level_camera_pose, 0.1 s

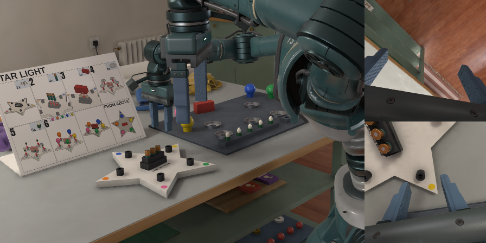R -82 460 1342, -1 100 0, -69 -1 72, 47. L 5 234 777, 0 100 0, -26 0 -97, 110. Base. Camera 562, -2 32 95, 100 5 0
R479615585499600500431499572047 L501558444500600500474500403110 B500500500

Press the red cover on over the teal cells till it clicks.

R484615599499600501434499575047
